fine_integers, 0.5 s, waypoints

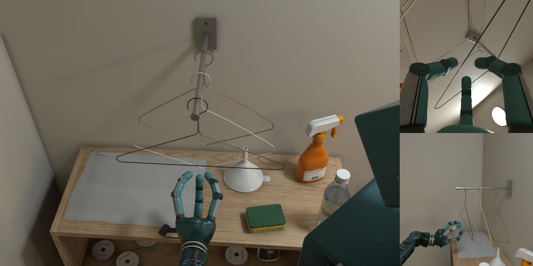R 124 506 206, 61 62 49, -35 -35 87, 33, tips 0 -25 153, 21 12 152, -21 12 152. Camera -306 -38 1038, 45 56 -70, 76 -64 -2
12417,50566,20565,4981,12162,20870,3294,0,-2511,15265,2135,1233,15225,-2125,1227,15223

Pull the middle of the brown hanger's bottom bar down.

13521,51703,21427,4968,12157,20871,2814,0,-2070,15268,1852,1093,15229,-1860,1047,15251
